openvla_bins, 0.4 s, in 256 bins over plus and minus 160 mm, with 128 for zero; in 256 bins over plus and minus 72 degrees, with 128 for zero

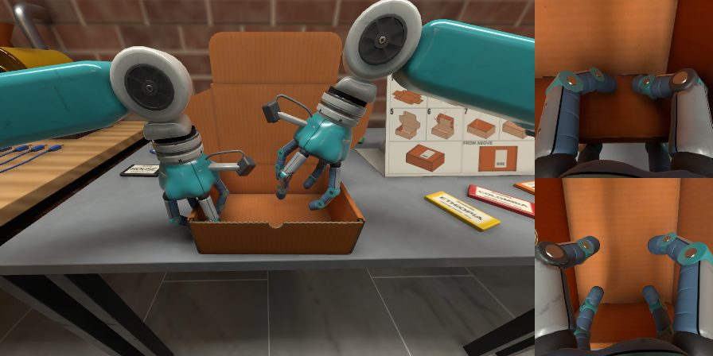R 51 17 317, -34 78 52, 69 -17 70, 64, tips 0 -39 123, 38 0 123, 0 39 123, -42 0 124. L -112 74 317, 5 84 54, 68 37 -63, 14, tips 0 19 118, 18 0 118, 0 -8 117, -7 0 116. Base. Head 0 33. Camera 1045, 0 -84 -54

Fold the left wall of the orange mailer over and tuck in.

135 68 144 128 126 127 130 128 128 128 128 128 128 128 128 128 128 128 128 129 105 163 128 125 128 0 128 124 125 122 128 123 128 133 123 133 128 123 128 128 128 128 128
